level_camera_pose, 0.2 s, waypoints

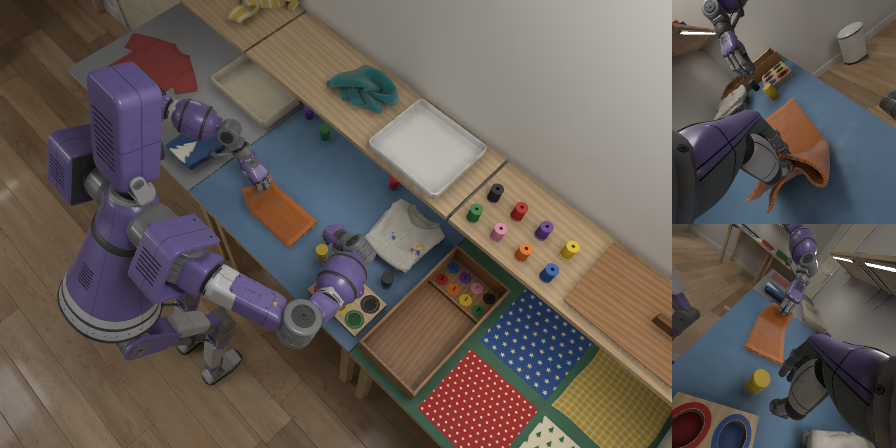R 10 1500 713, 0 100 9, -53 -7 84, 36, tips 15 22 124, 21 72 125, 4 73 125, -13 73 122. L -248 1563 971, 4 100 2, -72 1 69, 0, tips 16 -42 122, 21 -57 125, 4 -55 124, -13 -53 122. Base. Camera 2353, 1 88 47, 100 -1 0
R502875428500600509447493584036t500500500i500500500m500500500r500500500 L438891493504600502428501569000t500500500i500500500m500500500r500500500 B500500500

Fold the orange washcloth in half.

L440886490501600504428498569000t500491497i499507498m500502500
